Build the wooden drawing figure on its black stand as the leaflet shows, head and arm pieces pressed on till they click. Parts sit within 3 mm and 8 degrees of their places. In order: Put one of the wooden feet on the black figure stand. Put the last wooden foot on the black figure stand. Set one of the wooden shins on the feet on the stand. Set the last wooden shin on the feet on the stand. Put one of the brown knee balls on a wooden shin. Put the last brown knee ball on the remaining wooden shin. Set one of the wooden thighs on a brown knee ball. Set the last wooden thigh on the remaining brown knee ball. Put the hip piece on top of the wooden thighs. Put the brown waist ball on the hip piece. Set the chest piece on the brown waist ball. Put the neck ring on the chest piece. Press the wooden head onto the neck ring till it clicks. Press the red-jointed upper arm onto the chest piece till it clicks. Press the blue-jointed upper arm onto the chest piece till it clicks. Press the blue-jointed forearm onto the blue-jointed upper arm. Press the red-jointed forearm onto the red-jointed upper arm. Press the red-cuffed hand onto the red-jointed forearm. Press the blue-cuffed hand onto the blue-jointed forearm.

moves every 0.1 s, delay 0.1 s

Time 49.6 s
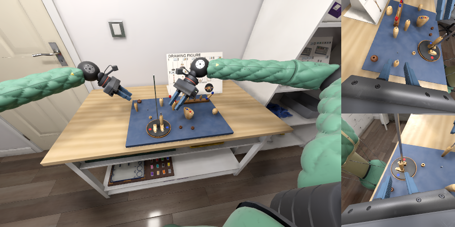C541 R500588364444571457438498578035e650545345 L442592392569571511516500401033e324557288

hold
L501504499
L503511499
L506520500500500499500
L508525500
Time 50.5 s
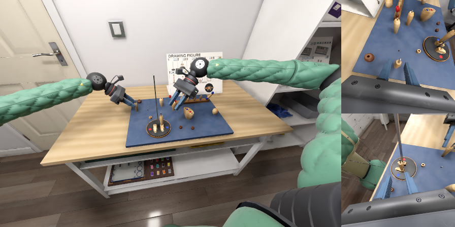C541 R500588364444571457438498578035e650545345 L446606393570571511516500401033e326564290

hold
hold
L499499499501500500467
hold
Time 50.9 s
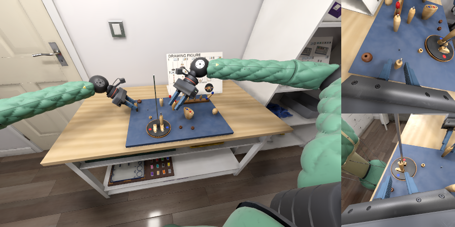C541 R500588364444571457438498578035e650545345 L447608393570571511516500401033e326566291

hold
hold
L500498499
hold
hold
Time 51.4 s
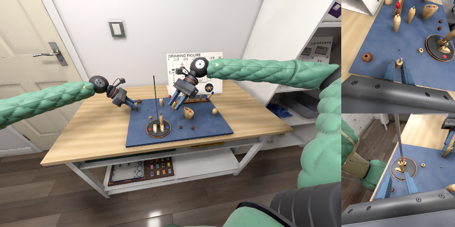C541 R500588364444571457438498578035e650545345 L447608393570571511516500401017e326566290

hold
L499491499e502497503
L500482497e501492502
L506472489e500489501
L513467478e498487498
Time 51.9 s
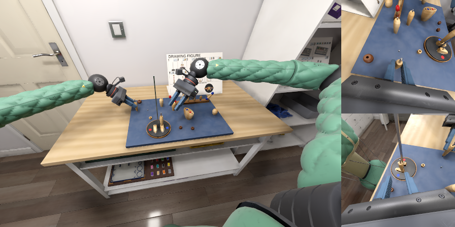C541 R500589364444571457438498578035e650545345 L447606393570571511516500401017e326564290

L523472463e496487496
Re495502504 L530482451e496491493
L534489445e497492496
L534488447e498490498
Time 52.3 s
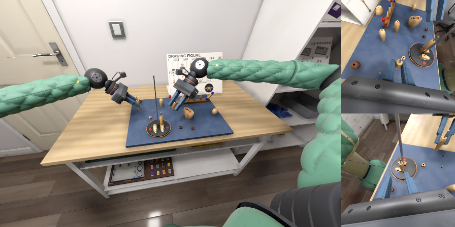C541 R500588364444571457438498578035e650545345 L456595378570571512516501401017e324557287

L533495452e502495503
L530500462e504497507
L526507477e507501512
L521511491e512505517
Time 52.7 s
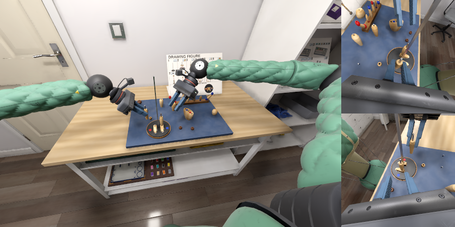C541 R500589364444571457438498578035e649545345 L470594359570571512516501401017e324554288

L515511498e509509514
R499498499 L510508499e508506511
L504504499
hold
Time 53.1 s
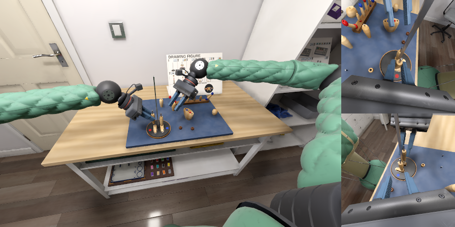C541 R500589364444571457438498578035e649545345 L477599357570571511516500401017e327554292

hold
hold
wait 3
L500500498
L500501498
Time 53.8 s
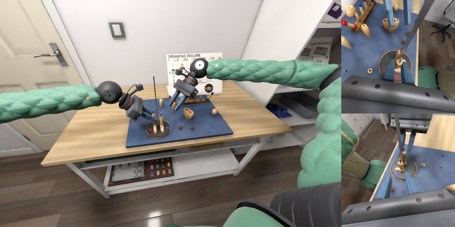C541 R500589364444571457438498578035e649545345 L478599357570571511516500401017e328554293

L500503499
L500503499
L500504499
L500504499
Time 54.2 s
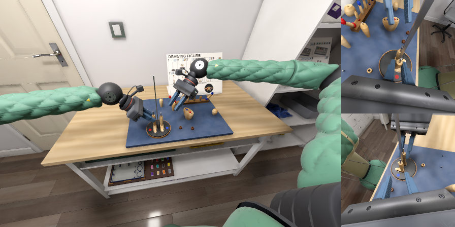C541 R500589364444571457438498578035e649545345 L478600357570571511516500401017e328555293

L500504499
L500504499
L499503498
L499502498
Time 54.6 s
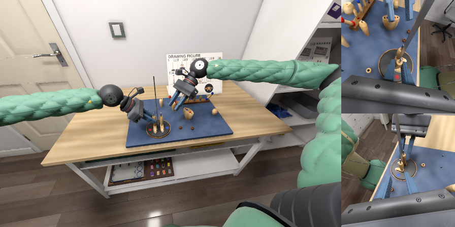C541 R500589364444571457438498578035e649545345 L478602357570571511516500401017e328556293

hold
L500500499
hold
hold
L500499499
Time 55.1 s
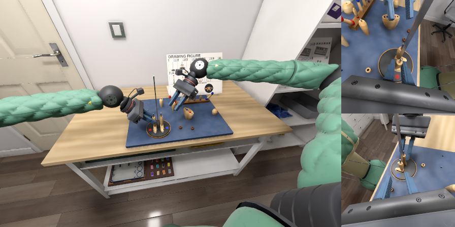C541 R500589364444571457438498578035e649545345 L478603357570571511516500401017e328556293

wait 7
L500499499500500500511
hold
hold
hold
hold
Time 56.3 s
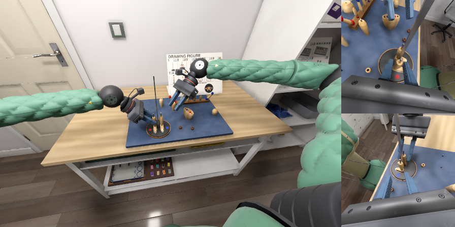C541 R500589364444571457438498578035e649545345 L478603357570571511516500401028e328556293

hold
R506501498 L495494498
R515505496500500499497 L488489497
R529511493499500499500 L480480495
R542517492 L473474494501500500505
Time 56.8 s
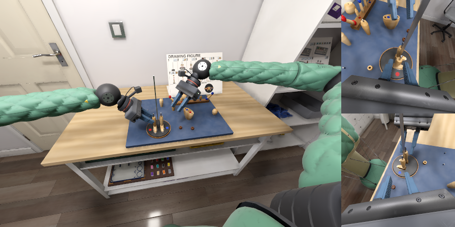C541 R504590363444571457437498578035e652546343 L475600356570571511515500401028e326556291

R550521491 L472474494
R547522490499499499500e527512466 L475479495500500499507
R534524490e518509476 L481486497
R518524491e508506488 L488492498
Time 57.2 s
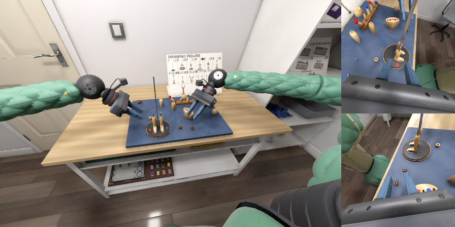C541 R525601360445571456437500578032e665552327 L463590354570570512516501401035e319554281

R505519493 L494497499
R499511496
R498505497
hold
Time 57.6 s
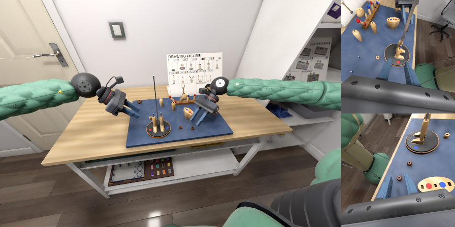C541 R527608357445571455437500578032e668554323 L461589354570570512516501401035e318553278

hold
L500498499
hold
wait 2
R498503498
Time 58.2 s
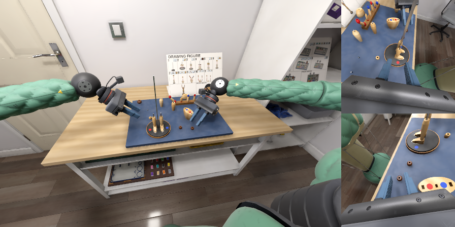C541 R527608357445571455437500578032e668554323 L461589354570570512516501401035e318553278

R497509497500501500500
R496513496
R495515496
R496512497
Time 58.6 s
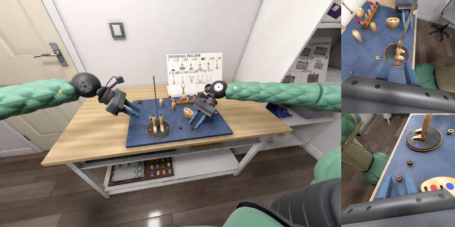C541 R526613356445571456438500578032e668555324 L461589354570570512516501401035e318553278

R497507497
hold
hold
R500499499500500500468
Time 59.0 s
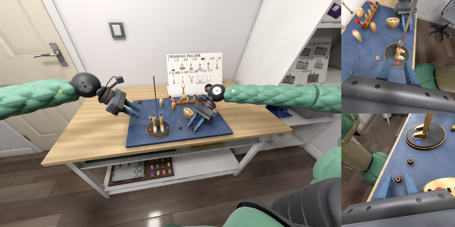C541 R525616356445571456438500578032e667556325 L461589354570570512516501401035e318553278

hold
hold
hold
hold
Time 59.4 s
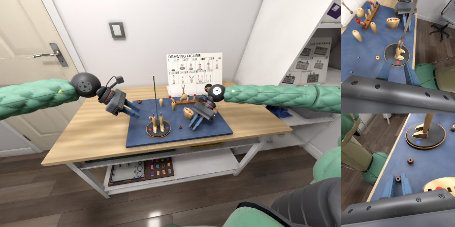C541 R525616356445570456438500578017e667556325 L461589354570570512516501401035e318553278

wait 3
R500491499
R498482499
R492469500
R483459502e488487517 Le501503501
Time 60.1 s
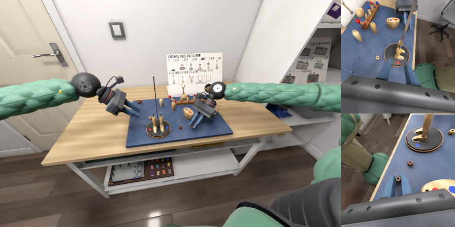C541 R524611356445571456438500578017e667555324 L461589354570570512516501401035e318553278

R468457505e476483531
R455459507 Le502499503
R450462508
R450463507501500500500
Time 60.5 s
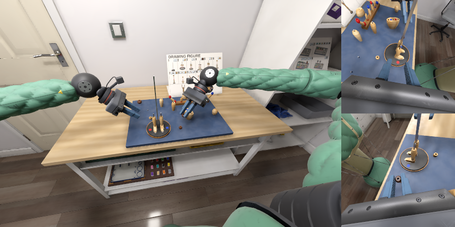C541 R510594359445571455437501578017e659549335 L461589354570570512516501401035e318553278

R453470504
R458480500e463487532
R468494495
R478506491
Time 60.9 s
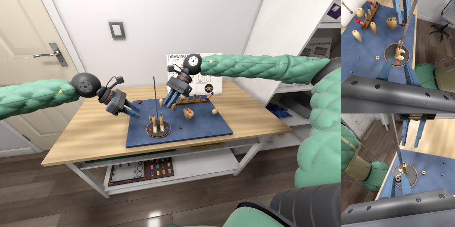C541 R490583360446571456437500578017e644541350 L462589354570570512516501401035e318553278

R487510491
R492508493
hold
R499500498
